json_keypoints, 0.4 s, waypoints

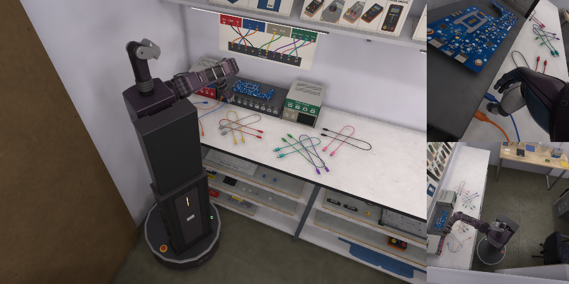R 284 -578 865, 33 -4 -94, -85 -45 -28, 31, tips 13 17 104, 18 61 105, 3 61 105, -10 61 102, -23 62 91. Base. Camera -887 283 2125, 55 -35 -76, -56 -82 -3
{"arm": {"points": [244.6, -573.9, 977.7, 305.9, -566.7, 871.7, 262.7, -589.8, 857.4], "thumb": [13.0, 17.3, 104.3], "index": [17.9, 61.0, 105.1], "middle": [3.2, 60.8, 105.2], "ring": [-10.3, 60.9, 101.9], "little": [-23.1, 62.1, 91.4]}, "base": [0.0, 0.0, 0.000]}

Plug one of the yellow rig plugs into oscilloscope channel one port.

{"arm": {"points": [206.2, -535.2, 996.4, 295.4, -533.5, 912.2, 253.6, -539.9, 883.3], "thumb": [13.1, 18.0, 104.6], "index": [18.2, 60.9, 105.3], "middle": [3.1, 60.7, 105.1], "ring": [-10.2, 60.8, 101.9], "little": [-23.0, 62.4, 91.3]}, "base": [-0.1, 0.1, 0.000]}
